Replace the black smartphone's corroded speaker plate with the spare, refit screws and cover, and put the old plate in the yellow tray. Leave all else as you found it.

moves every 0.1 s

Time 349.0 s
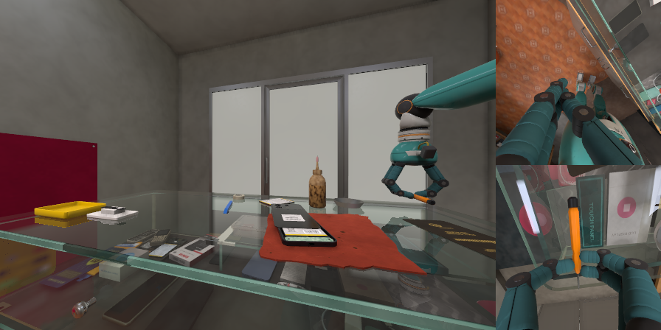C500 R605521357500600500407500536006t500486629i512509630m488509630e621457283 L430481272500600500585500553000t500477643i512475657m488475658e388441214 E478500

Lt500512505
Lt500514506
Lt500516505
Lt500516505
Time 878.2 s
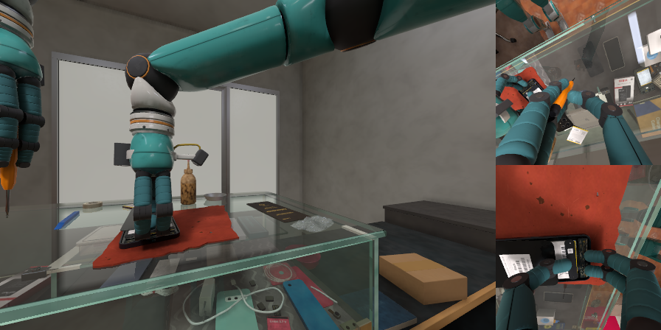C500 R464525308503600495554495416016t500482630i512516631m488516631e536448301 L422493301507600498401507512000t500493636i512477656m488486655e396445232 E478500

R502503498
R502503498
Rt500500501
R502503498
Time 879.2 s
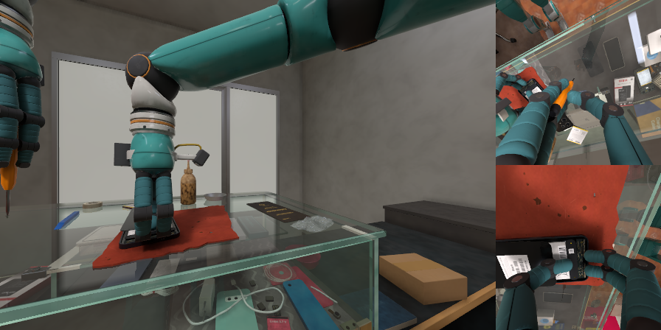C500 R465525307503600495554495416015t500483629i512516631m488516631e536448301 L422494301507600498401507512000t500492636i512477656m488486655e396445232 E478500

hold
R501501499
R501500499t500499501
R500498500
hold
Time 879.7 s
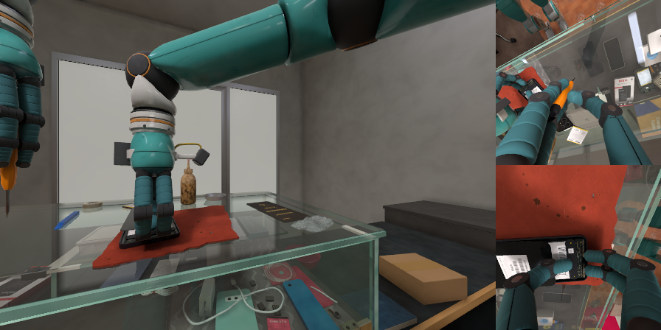C500 R465525307503600495554494416015t500483630i512516631m488516631e536448301 L422493301507600498401507512000t500493636i512477656m488486655e396445232 E478500

R499498502
R497499503501499501500t500500499
R497500504
R497501504501499501500
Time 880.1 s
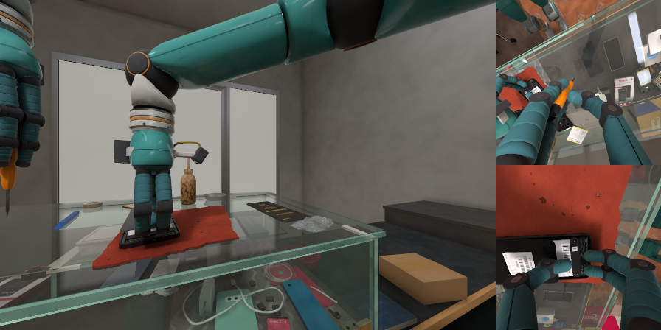C500 R464524308502600496555496416016t500483630i512516631m488516631e536448301 L422493301507600498401507512000t500493636i512477656m488486655e396445232 E478500

R498500502501500500500
hold
R500500500
hold
hold
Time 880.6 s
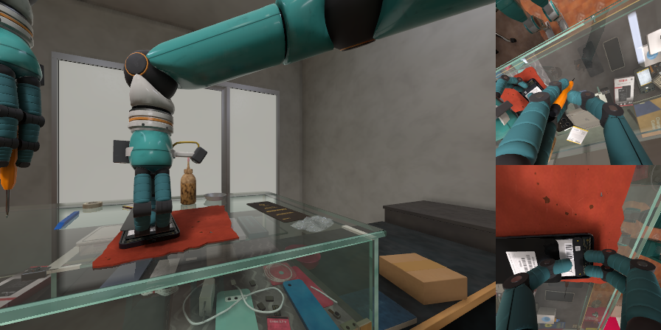C500 R463524309502600497555496416016t500483629i512516631m488516631e535448301 L422493301507600498401507512000t500492636i512477656m488486655e396445232 E478500

R501502500
R501503499
hold
R500502500
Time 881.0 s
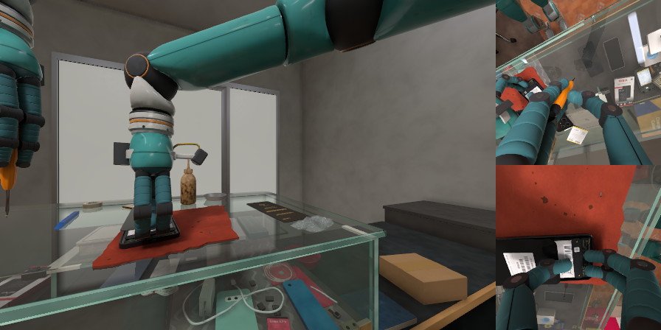C500 R464525309502600497555496416016t500483629i512516631m488516631e536448301 L422493301507600498401507512000t500493636i512477656m488486655e396445232 E478500

R500503500
R500503500
R500502500
hold
hold
Rt500500501
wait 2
Rt500499502
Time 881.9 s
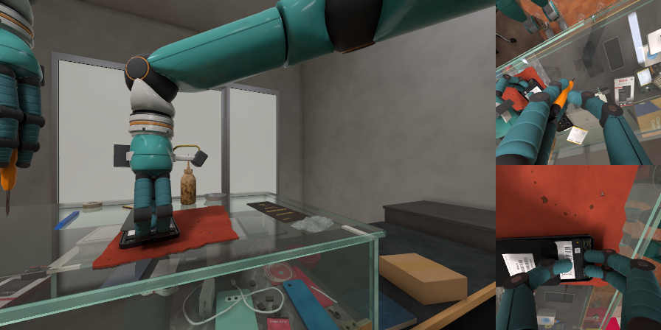C500 R464525309502600497555497416015t500483629i512516631m488516631e535449301 L422494301507600498401507512000t500492636i512477656m488486655e396446232 E478500

R501502499e500497498
R501502498
hold
hold
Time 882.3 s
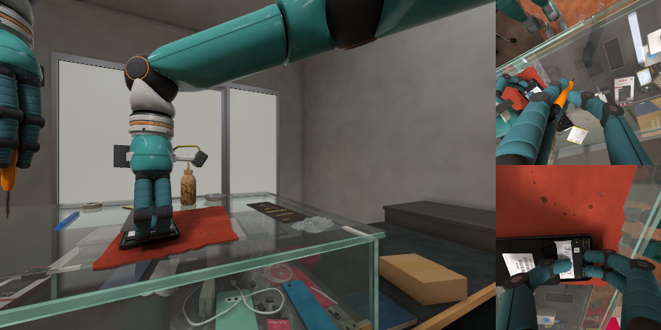C500 R464526309502600497555497416016t500483630i512516631m488516631e535448301 L422494301507600498401507512000t500492636i512477656m488486655e396446232 E478500

hold
hold
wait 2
R501503499500500500500
R501503499501500501500
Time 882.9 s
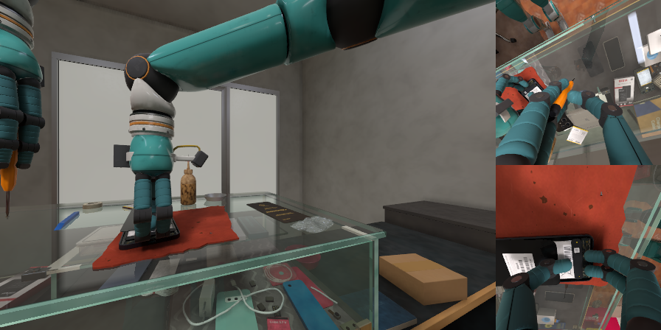C500 R464526309501600498555498416016t500483629i512516631m488516631e536448301 L422494301507600498401507512000t500493636i512477656m488486655e396446232 E478500

hold
hold
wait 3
Rt500505501i500495500m500495500
Rt500505500
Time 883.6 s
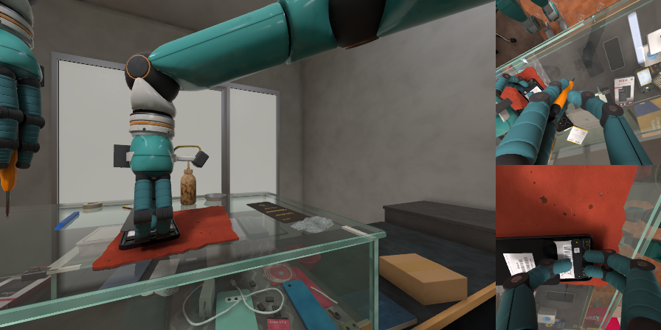C500 R464526309500600499555499416014t500483630i512515631m488515631e536447301 L422494301507600498401507512000t500492636i512477656m488486655e396446232 E478500

Ri500495500m500495500
Rt500503500i500495500m500495500
Rt500499500i500499499m500499499
Rt500501499i500499499m500498499
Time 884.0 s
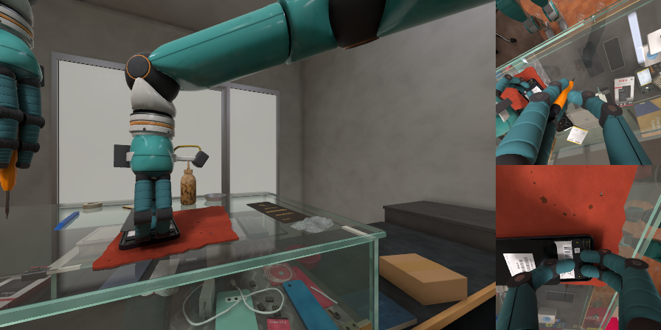C500 R464526309501600499555498416007t500486629i512511631m488510631e536447301 L422494301507600498401507512000t500493636i512477656m488486655e396446232 E478500

Rm500499498
R500502499t500502499i500498499m500498499
hold
hold
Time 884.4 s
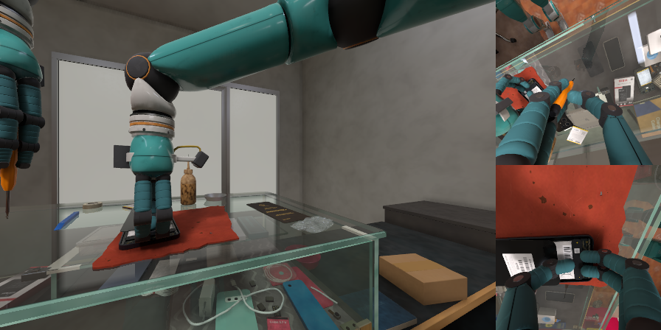C500 R464526308501600498555498416007t500486629i512510630m488510631e536447301 L422494301507600498401507512000t500493636i512477656m488486655e396446232 E478500

hold
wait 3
R500500499
R500499499
R500498500
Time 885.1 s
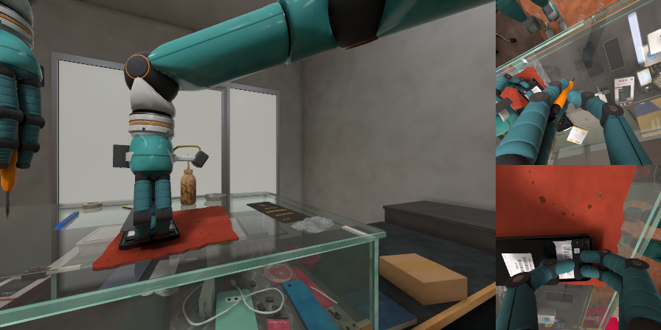C500 R464526308501600498555498416007t500486629i512510630m488510631e536447301 L422494301507600498401507512000t500492636i512477656m488486655e396446232 E478500

R500497500
hold
hold
hold
R501500498
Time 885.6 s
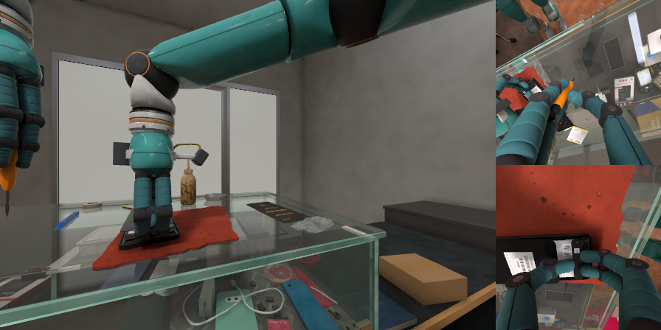C500 R464525308501600498555498416007t500486629i512510630m488510631e536447301 L422494301507600498401507512000t500493636i512477656m488486655e396446232 E478500

R502501496
R503501495500501500500
R503501495
R502500498
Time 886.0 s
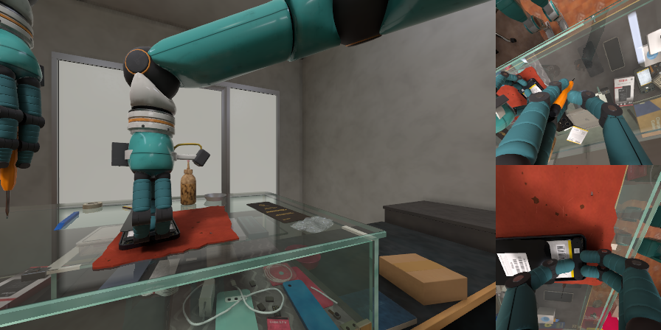C500 R465525306501600498554498416007t500486629i512510630m488510631e537446301 L422494301507600498401507512000t500493636i512477656m488486655e396446232 E478500

hold
R500500500
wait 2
R500501499
R501501499
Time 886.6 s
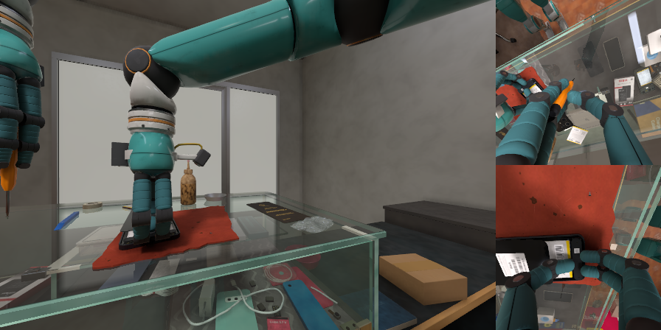C500 R465525306501600498554498416007t500486629i512510630m488510631e538446301 L422494301507600498401507512000t500492636i512477656m488486655e396446232 E478500

R501501499
R500501500500501500500
hold
R500500500
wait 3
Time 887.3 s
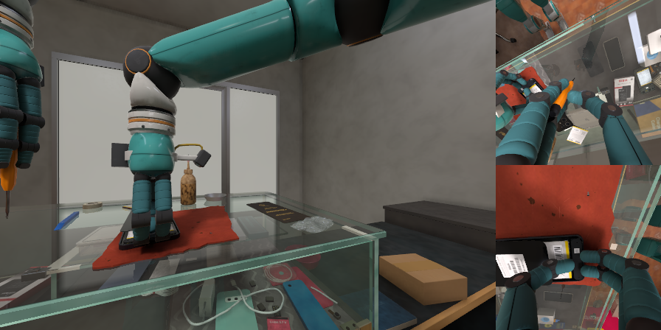C500 R465525306501600498553498415007t500486629i512510630m488510631e538446301 L422494301507600498401507512000t500493636i512477656m488486655e396446232 E478500

R500501500
R500502500
R500502500
hold
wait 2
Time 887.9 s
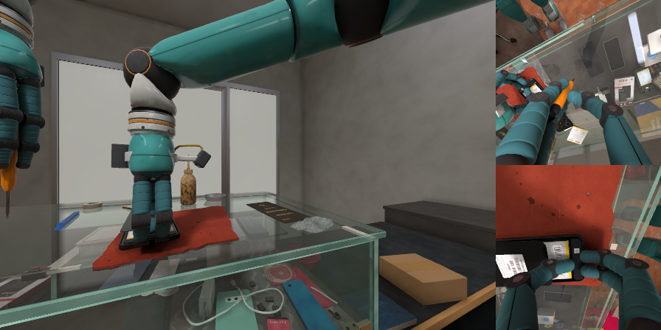C500 R465526306501600498553498415007t500486629i512510630m488510630e538446301 L422494301507600498401507512000t500492636i512477656m488486655e396446232 E478500

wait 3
R500502500499500499500
R500502500498500499500
R500502500498500499500
R500502500498500499500
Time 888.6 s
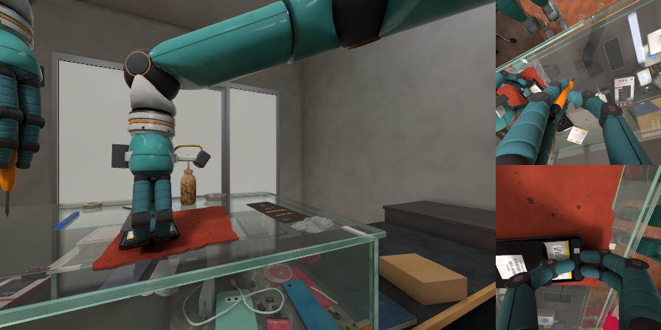C500 R465526306502600497553496415007t500486629i512510630m488510630e537447301 L422494301507600498401507512000t500493636i512477656m488486655e396446232 E478500

R500502500498500499500
hold
hold
hold
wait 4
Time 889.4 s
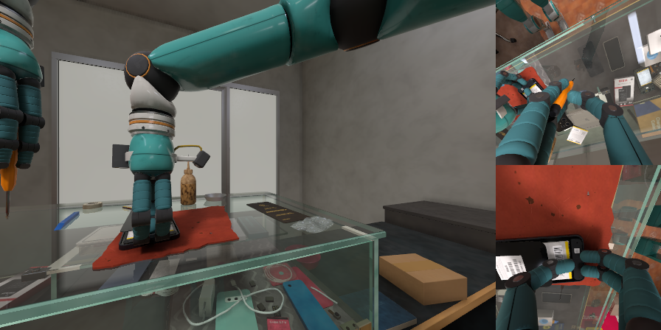C500 R465526306503600495553494416007t500486629i512510630m488510631e537448301 L422494301507600498401507512000t500492636i512477656m488486655e396446232 E478500

R500501500
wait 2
Rt500501500i500499500m500499500
Rt500499500i500499500m500499500
Rt500498500i500502500m500502500
Rt500497500i500503500m500503500
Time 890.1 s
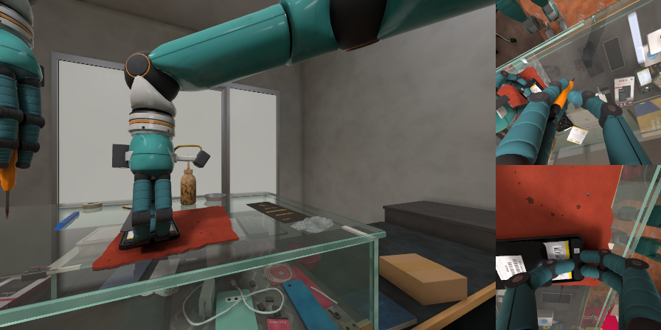C500 R465526306503600495553494416007t500486628i512510630m488510631e537448301 L422494301507600498401507512000t500493636i512477656m488486655e396446232 E478500

Rt500496500i500504500m500504500
hold
Ri500503501
Rm500502501
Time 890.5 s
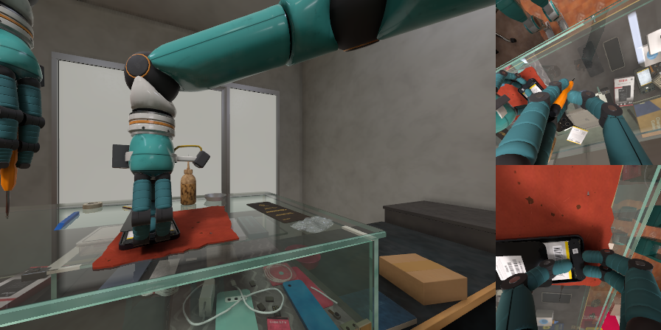C500 R465526306503600495553494416014t500483628i512514630m488513630e537448301 L422494301507600498401507512000t500493636i512477656m488486655e396446232 E478500

Rt500499501
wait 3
R500501500t500499502
hold
Rt500498502
Ri500500499m500500499
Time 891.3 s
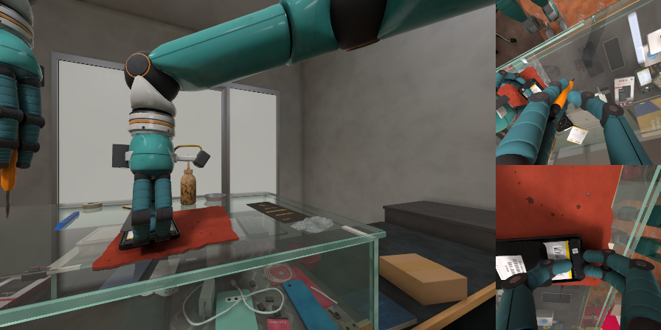C500 R465526306503600495553494416015t500483629i512515631m488515631e537448301 L422494301507600498401507512000t500492636i512477656m488486655e396446232 E478500

hold
hold
Rt500504501i500495500m500495500
Rt500505501
hold
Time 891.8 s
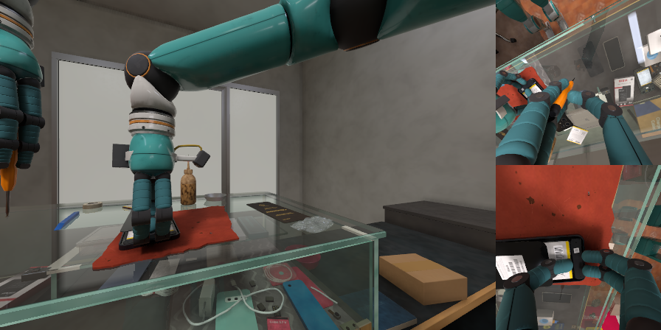C500 R465526306503600495553494416009t500485629i512512630m488512631e537448301 L422494301507600498401507512000t500493636i512477656m488486655e396446232 E478500

Rt500504500
Rt500500499
Rt500501499i500498499m500498499
hold
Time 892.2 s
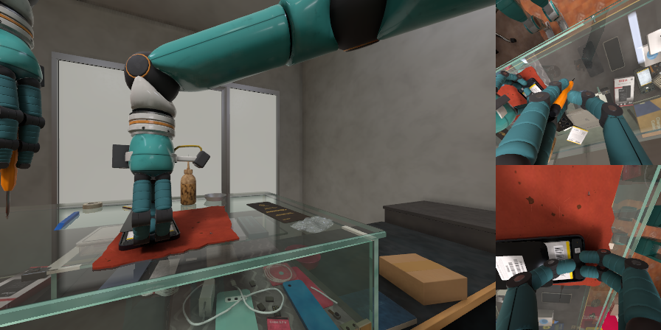C500 R465526306503600495553494416004t500488628i512509630m488509630e537448301 L422494301507600498401507512000t500492636i512477656m488486655e396446232 E478500

hold
Ri500499500
hold
Rt500501500
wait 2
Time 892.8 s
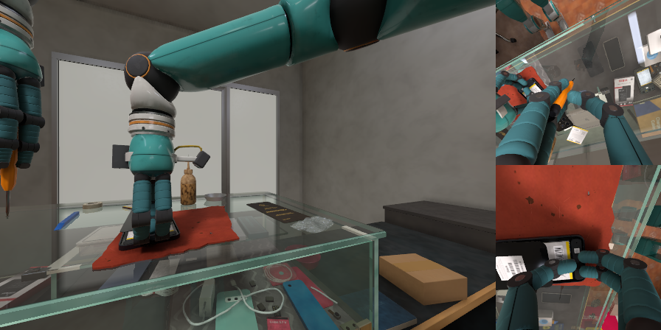C500 R465526306503600495553494416002t500489628i512508629m488508630e537448301 L422494301507600498401507512000t500493636i512477656m488486655e396446232 E478500

hold
hold
R500501500500501500500
R500501500500502500500
R500500499500502500500
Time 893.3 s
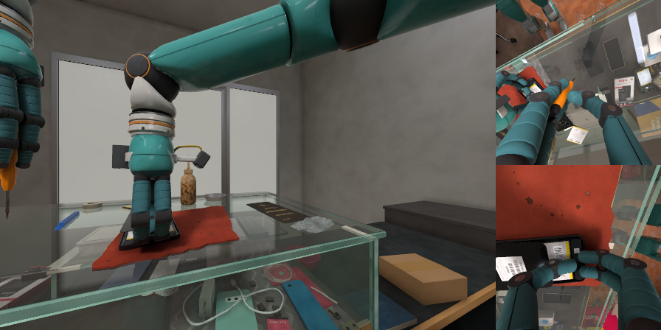C500 R465526306503600495552494415002t500489628i512508629m488508629e537448301 L422494301507600498401507512000t500493636i512477656m488486655e396446232 E478500

R500500500500502500500
hold
Rt500500502i500502501m500502501
Ri500503502
Ri500502501
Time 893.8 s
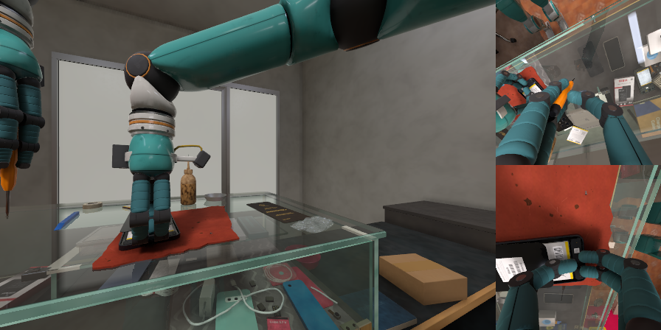C500 R465526306503600495550494414002t500490629i512509630m488510630e537448301 L422494301507600498401507512000t500492636i512477656m488486655e396446232 E478500

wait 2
R501502499t500499502i500501501
Rt500498502
R500502499500501499500
hold
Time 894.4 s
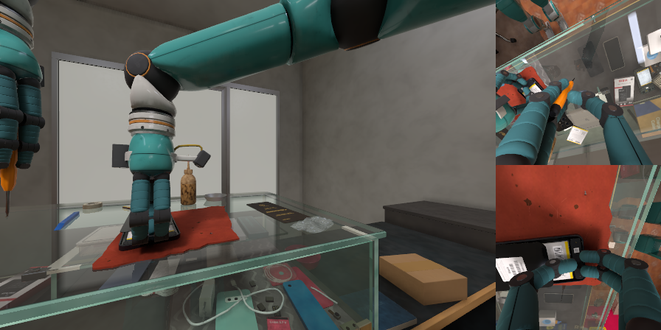C500 R465526306503600495550494414003t500489629i512510631m488510630e537448301 L422494301507600498401507512000t500493636i512477656m488486655e396446232 E478500

hold
R501503500
hold
Rt500498502
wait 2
R500502500
hold
R501501500
hold
Rt500498502
hold
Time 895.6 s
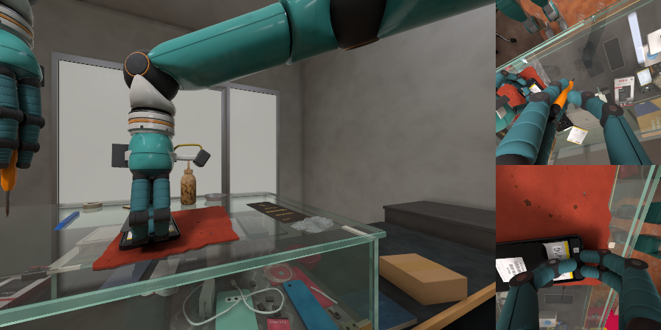C500 R466525306503600495550494413004t500489630i512510631m488510630e537447301 L422494301507600498401507512000t500492636i512477656m488486655e396446232 E478500

hold
Rt500490502i500507499m500507500
Rt500488502i500507500
Rt500488502
Ri500502500
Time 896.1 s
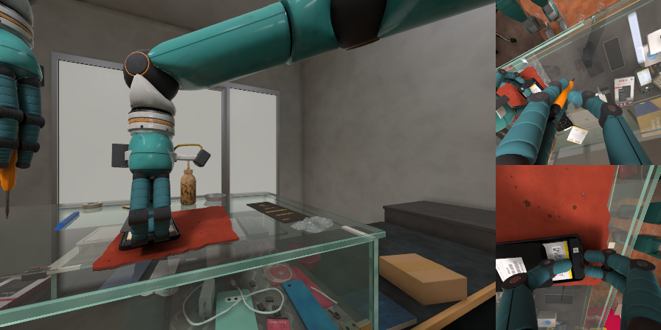C500 R466525305503600495550494413017t500481630i512516631m488516630e537447301 L422494301507600498401507512000t500493636i512477656m488486655e396446232 E478500

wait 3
Rt500497502
Rt500498502
hold
Rt500499502
Rt500499502
Rt500500502
R500502500
Rt500500502
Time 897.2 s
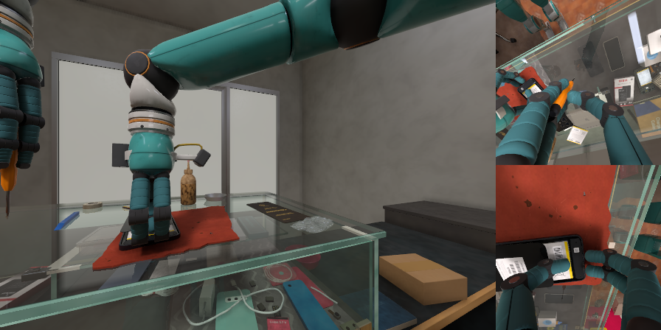C500 R466525306503600495550494413019t500480630i512517631m488517630e537447301 L422494301507600498401507512000t500492636i512477656m488486655e396446232 E478500

R500501499
R500498499t500500501
R501497497499499500500
R503498495499497500500t500501500e502495499
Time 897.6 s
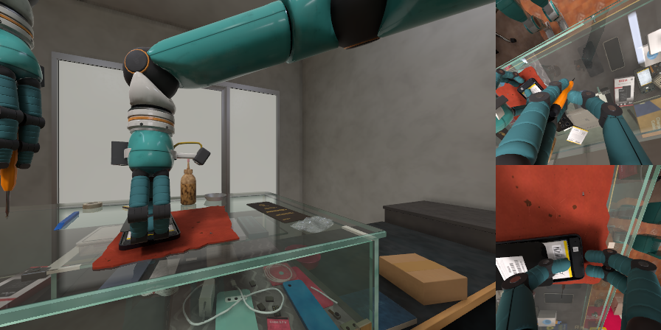C500 R466524305503600495550494414019t500480631i512517631m488517630e537447301 L422494301507600498401507512000t500493636i512477656m488486655e396446232 E478500

R504500495499496500500t500501499
R503501496500497500500
R501502497t500501499
R500502499
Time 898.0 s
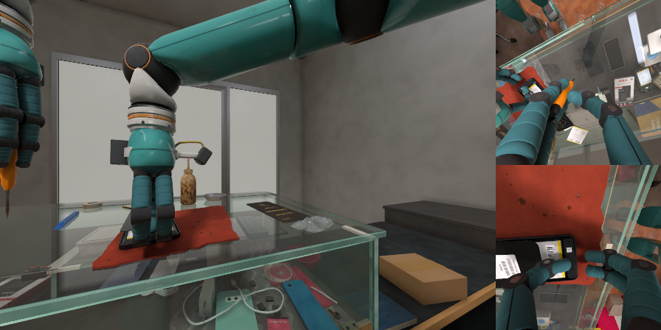C500 R467525303503600495554494416018t500481630i512517631m488517630e538446301 L422494301507600498401507512000t500493636i512477656m488486655e396445232 E478500

R500503500
R500503500
R501504500
R501504500
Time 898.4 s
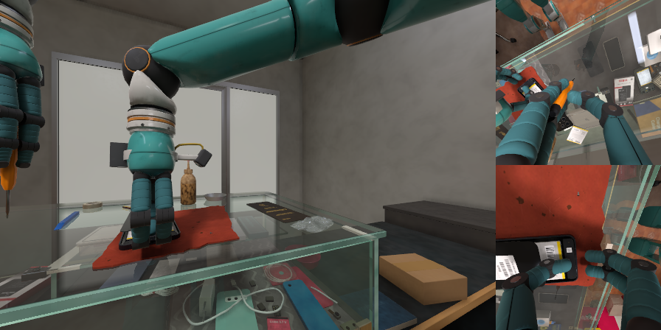C500 R467525303503600495554494416017t500482629i512517631m488517630e538446301 L422494301507600498401507512000t500492636i512477656m488486655e396446232 E478500

hold
hold
hold
hold
hold
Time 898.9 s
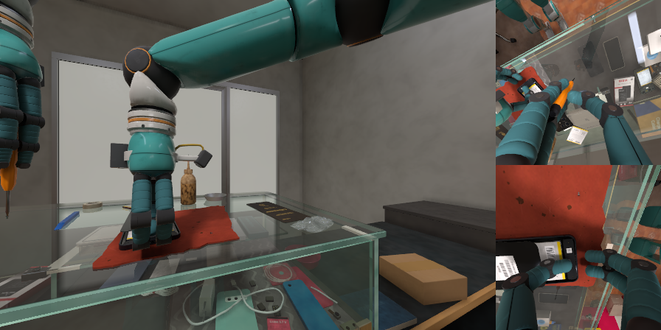C500 R467526303503600495554494416017t500483628i512517631m488517630e538446301 L422494301507600498401507512000t500493636i512477656m488486655e396446232 E478500

Rt500498502
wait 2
R500504500
R500505500
Rt500498503
Rt500497503
hold
R501504499t500497504
Rt500496504
hold
Rt500496504
R501502500
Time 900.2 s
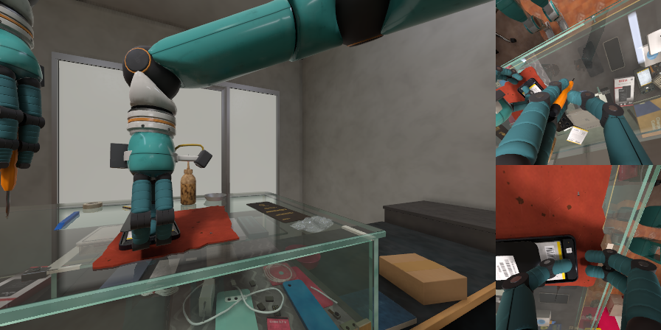C500 R467526303503600495554494416017t500483629i512517631m488517630e538446301 L422494301507600498401507512000t500492636i512477656m488486655e396446232 E478500

R500500500
R500499500
R500497501
R498497503
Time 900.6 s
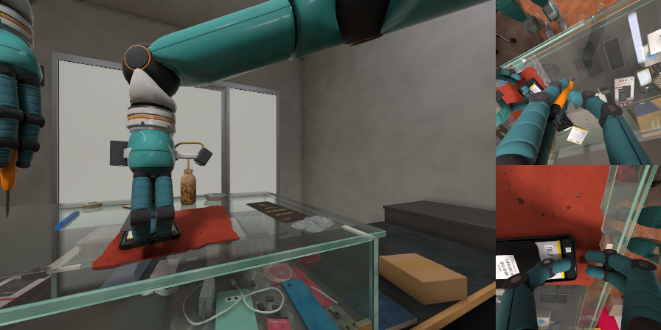C500 R467525303504600495554494416019t500481632i512517631m488517630e538446301 L422494301507600498401507512000t500493636i512477656m488486655e396446232 E478500

R497497505
R496498505t500502498
R497498505
R498499503t500502497
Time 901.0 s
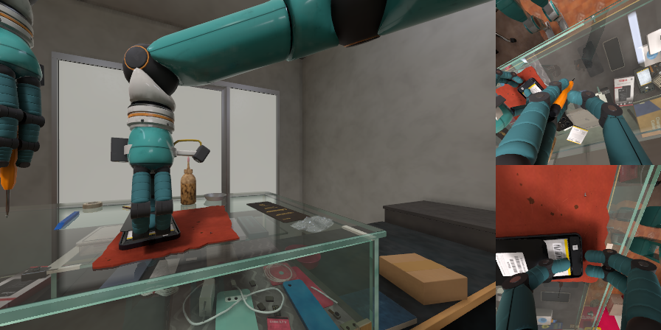C500 R466523305504600495554494416019t500481631i512517631m488517630e537447301 L422493301507600498401507512000t500493636i512477656m488486655e396445232 E478500

hold
hold
hold
hold
R502495502t500492500i500509500m500509500
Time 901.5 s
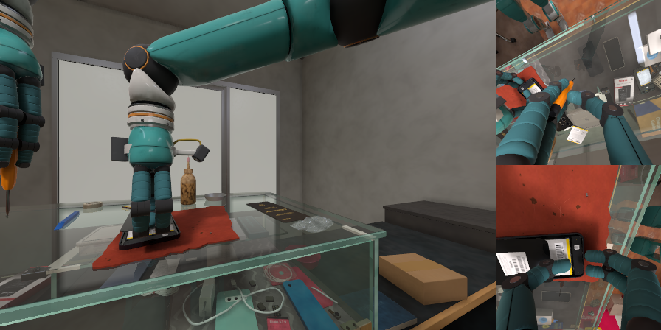C500 R466523306504600495554493416018t500481629i512517631m488517630e537447301 L422494301507600498401507512000t500492636i512477656m488486655e396445232 E478500

R504490502t500484503i500517503m500517503
R504487502t500482508i500524514m500524514e504492498
R505487500499501501500t500476515i500522514m500522514e508491498
R511488491500510508500t500474513i500521510m500521510e529485501
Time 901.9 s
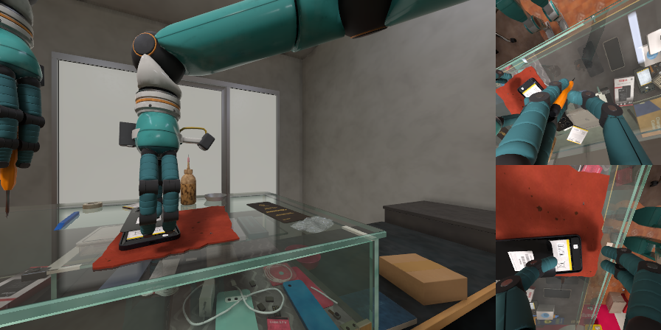C500 R468518306501600494552494415071t500456642i512544644m488544644e539444301 L422494301507600498401507512000t500493636i512477656m488486655e396446231 E478500

R519489480501519516500t500481507i500517504m500516504e552479502 L502501500
R523488474501523520500m500511502 L511500501
R522488474500524520500t500497499 L521499502
R515492479500524519500t500499499 L525500502
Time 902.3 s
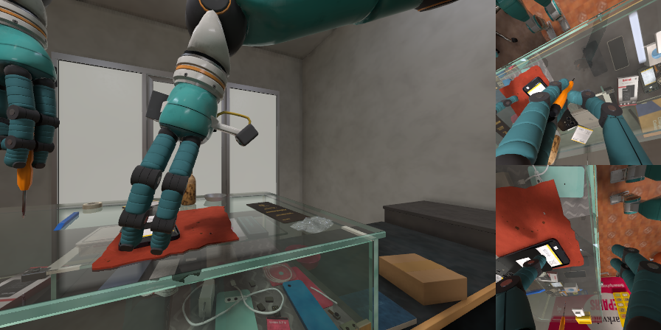C500 R476513296471596501519507402098t500442646i512557647m488558647e563435300 L428494302507600498401507512000t500493636i512477656m488486655e397445233 E478500

R509497486500523519500 L524501502
R503500494500522519500t500499500e522489490 L524501502
R498503500500521517500e512493494 L525500502
R494506504500520517500 L524500502
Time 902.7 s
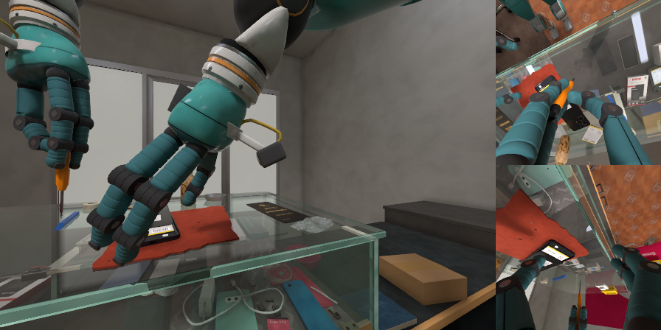C500 R476513294449585515484508402100t500441645i512558647m488558647e573430296 L439494303507600498401507512000t500492636i512477656m488486655e401444237 E478500

R491508507500520517500 L524500503
R490510509500521517500 L525501503
R490508510501520516500 L525500502
R493504507501512511500 L524500502
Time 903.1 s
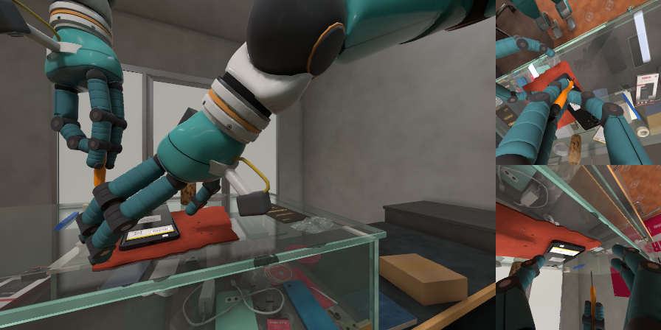C500 R472516298437571531456501410100t500441645i512558647m488558647e573440302 L450494304507600498401507512000t500492636i512477656m488486655e406443241 E478500

L522501502
R500499500500501501500 L518503501
L512506501
L507509501
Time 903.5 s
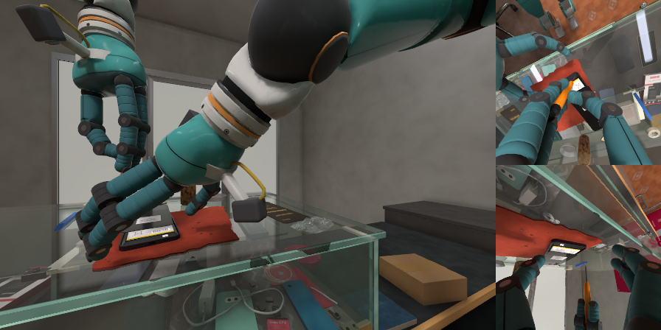C500 R471516298436569533455500411100t500441645i512558647m488558647e573442303 L457496304507600498401507512000t500493636i512477656m488486655e410443244 E478500

L503511500
L501512500
L500512500
L500508500
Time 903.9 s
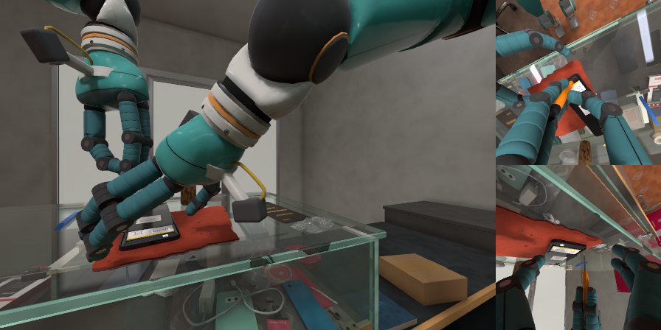C500 R471516298436569532455500411100t500441645i512558647m488558647e573442303 L457501304507600497401508512000t500493636i512477656m488486655e410446245 E478500

hold
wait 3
L499501501
L499502502
L499503502
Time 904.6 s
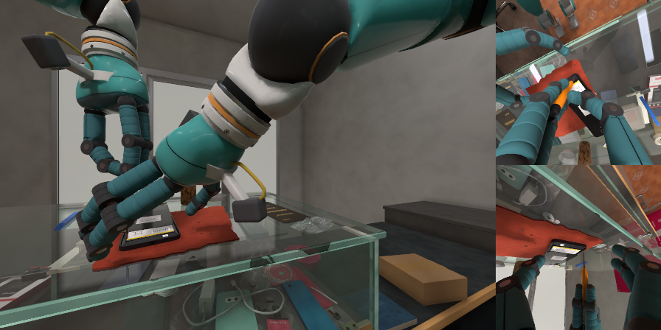C500 R471516298436569533455500411100t500441645i512558647m488558647e573442303 L457502305507600498401508512000t500492636i512477656m488486655e409446245 E478500

L500503502
L500502501
hold
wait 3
L500501500
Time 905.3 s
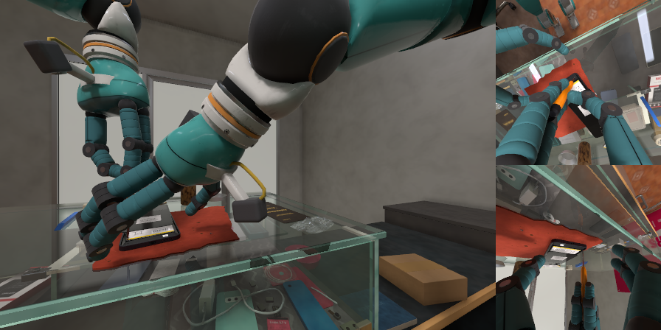C500 R471516298436569533455500411100t500441645i512558647m488558647e573442303 L457502305507600498401508512000t500493636i512477656m488486655e410447245 E478500

L500502500
L500502500
L501502500
L501502500
